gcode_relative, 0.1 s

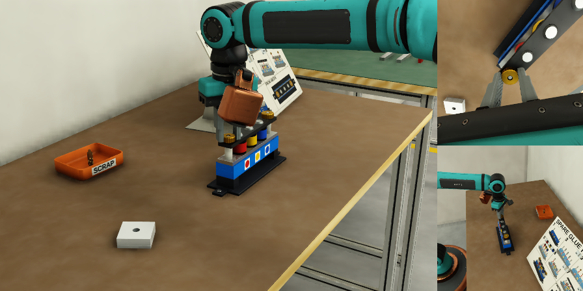R 545 -206 122, 0 0 -100, -78 -63 0, 27. Camera 205 878 573, 29 -87 -39, -95 -31 -1

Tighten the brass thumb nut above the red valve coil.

G91 G1 X0.0 Y0.0 Z0.0 A0.0 B0.0 C-11.5 S0.0
